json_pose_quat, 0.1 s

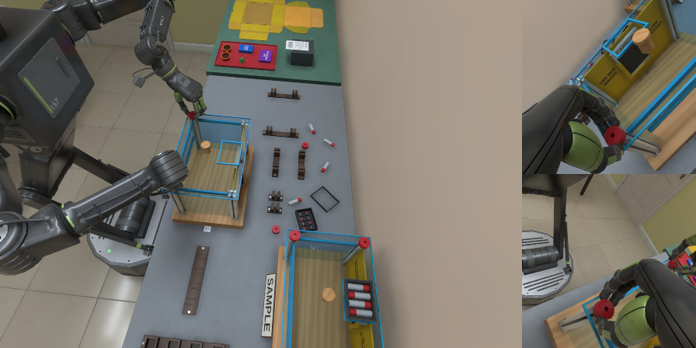R 421 -183 212, 0 0 -100, -57 82 0, 21, tips 14 29 124, 24 65 125, 6 65 125, -10 40 64, -21 39 58. L 422 96 213, 0 1 -100, -97 25 1, 20, tips 15 -29 124, 24 -64 126, 6 -63 125, -9 -40 64, -21 -39 57. Base. Camera 701 -570 892, -3 55 -83, 100 9 3
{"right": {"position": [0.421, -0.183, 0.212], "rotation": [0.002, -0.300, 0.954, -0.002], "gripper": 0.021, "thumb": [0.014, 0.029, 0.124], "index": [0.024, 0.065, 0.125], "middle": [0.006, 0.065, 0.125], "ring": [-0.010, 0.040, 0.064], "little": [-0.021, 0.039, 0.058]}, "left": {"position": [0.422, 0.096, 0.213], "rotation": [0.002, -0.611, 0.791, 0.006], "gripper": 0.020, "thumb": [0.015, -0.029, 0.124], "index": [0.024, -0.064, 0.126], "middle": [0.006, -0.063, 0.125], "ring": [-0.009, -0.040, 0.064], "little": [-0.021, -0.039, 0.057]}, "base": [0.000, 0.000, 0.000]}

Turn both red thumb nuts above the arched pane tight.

{"right": {"position": [0.421, -0.182, 0.212], "rotation": [0.001, -0.104, 0.995, -0.002], "gripper": 0.005, "thumb": [0.017, 0.049, 0.117], "index": [0.022, 0.056, 0.122], "middle": [0.005, 0.057, 0.121], "ring": [-0.010, 0.040, 0.061], "little": [-0.020, 0.039, 0.056]}, "left": {"rotation": [-0.003, -0.441, 0.897, 0.003], "gripper": 0.004, "thumb": [0.017, -0.050, 0.117], "index": [0.022, -0.051, 0.122], "middle": [0.005, -0.053, 0.121], "ring": [-0.009, -0.040, 0.061], "little": [-0.020, -0.039, 0.056]}}
